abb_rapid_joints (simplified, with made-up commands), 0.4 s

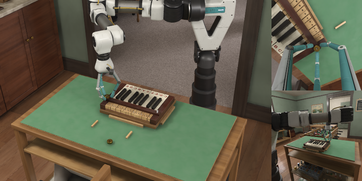R joints 75 102 -75 122 92 -86 115, 359 -556 85, 1 1 -100, -8 -100 -1, 31, tips 0 -21 199, 20 9 199, -18 13 199. Torso joints 341. Base. Camera 1845 -456 1072, -84 2 -54, 4 100 -3
MoveAbsJ [75.2,101.8,-75.1,122.1,91.8,-85.9,115.2], v10, fine, tool0;
g_MoveTo 30.9;
Set_thumb [0.0,-21.4,199.0];
Set_index [19.8,8.7,199.2];
Set_middle [-18.4,13.0,199.2];
Set_torso [340.9];
Set_base [0.0,0.0,0.0];

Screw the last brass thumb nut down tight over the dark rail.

MoveAbsJ [75.5,101.7,-74.4,122.0,92.4,-86.9,113.8], v10, fine, tool0;
g_MoveTo 35.1;
Set_thumb [0.0,-24.1,199.0];
Set_index [20.8,11.7,199.2];
Set_middle [-20.4,12.0,199.2];
Set_base [0.0,0.1,0.0];
